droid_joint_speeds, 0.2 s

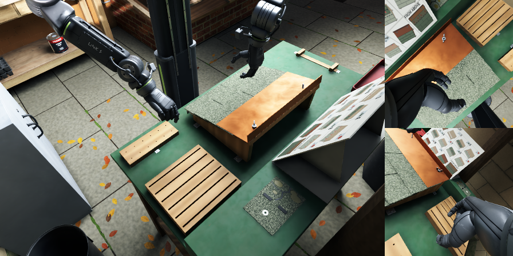R joints 84 93 -127 117 38 -19 40, 371 -382 1001, -1 1 -100, 96 29 0, 29, tips 12 10 104, 13 68 105, 5 36 62, -8 34 56, -18 33 50. L joints 85 5 -106 81 99 -72 74, 406 -82 1069, -73 -5 -68, -68 4 73, 46, tips 27 -17 105, 21 -77 105, 5 -74 107, -8 -33 58, -18 -33 51. Torso joints 925. Base. Camera 899 -661 1625, -53 37 -76, 64 76 -8

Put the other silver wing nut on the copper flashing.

[0.00, 0.00, 0.00, 0.00, 0.00, 0.00, 0.00, 0.64, 0.000, 0.000, 0.000, 0.000, 0.000, 0.000, 0.000, 0.000, 0.000, 0.000, 0.000, 0.000, 0.000, 0.000, 0.000, 0.00, 0.00, 0.00, 0.00, 0.00, 0.00, 0.00, 0.54, 0.051, -0.190, -0.130, 0.003, -0.114, -0.067, -0.007, -0.162, -0.066, -0.027, -0.286, 0.121, -0.055, -0.171, 0.139, 0.000, 0.000, 0.000, 0.00]
